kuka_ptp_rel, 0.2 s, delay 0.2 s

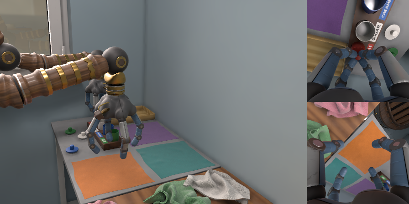R joints -17 11 0 91 0 -102 -81, 602 -79 939, 0 0 -100, -14 99 0, 110, tips 0 -65 179, 65 0 178, 0 65 178, -64 0 179. L joints 11 16 14 76 -4 -91 44, 619 452 872, 0 0 -100, -37 -93 0, 12, tips 0 17 175, 16 0 175, 0 -15 174, -16 1 175. Torso joints 629. Base. Camera 447 -871 1341, 32 90 -30, 94 -33 3

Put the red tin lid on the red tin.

R: PTP_REL {A1 0.01, A2 0.08, A3 0.00, A4 -0.14, A5 0.00, A6 0.02, A7 -0.01}
R: GRIP(110.0)
L: PTP_REL {A1 0.02, A2 0.14, A3 0.00, A4 -0.66, A5 -0.04, A6 0.49, A7 0.02}
L: GRIP(0.0)
